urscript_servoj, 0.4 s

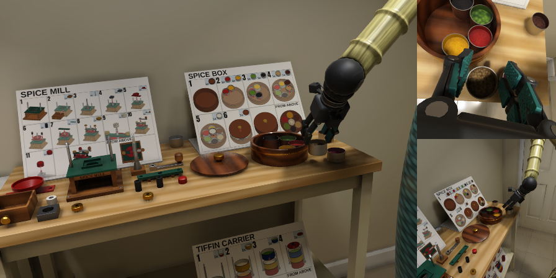R joints 151 38 25 143 67 63 127, 574 -272 101, 53 -30 -79, -51 -86 -1, 53. Torso joints 586. Camera -13 548 426, 77 -56 -31, -61 -79 -7
servoj([2.6306, 0.6694, 0.4369, 2.5038, 1.1639, 1.1023, 2.2157])
rq_move(135)
set_torso([0.586])

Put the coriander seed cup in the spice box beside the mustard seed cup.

servoj([2.7201, 0.7576, 0.3862, 2.4618, 1.1241, 0.9203, 1.8551])
rq_move(148)
